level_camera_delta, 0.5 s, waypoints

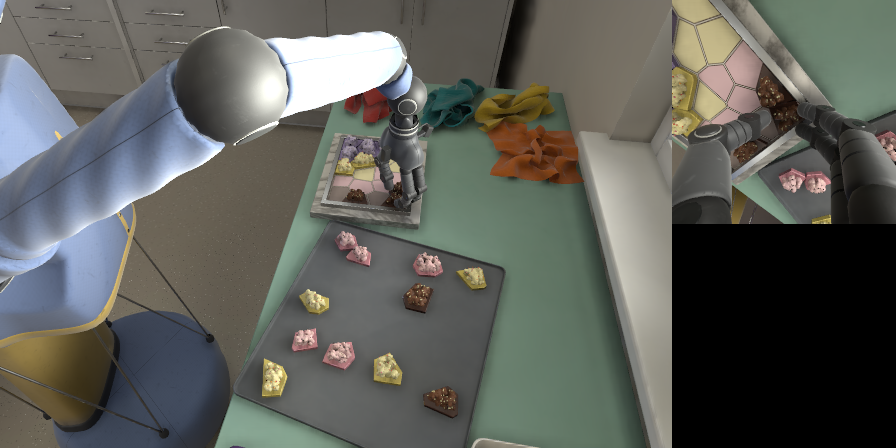R 118 771 832, -1 100 7, 55 6 -83, 33, tips 0 -29 176, 15 27 178, -15 27 178. Base. Camera 835, -2 73 69, 100 3 0

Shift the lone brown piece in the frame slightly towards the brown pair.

R500481500499500500503t500500500i500502500m500502500 B500500500
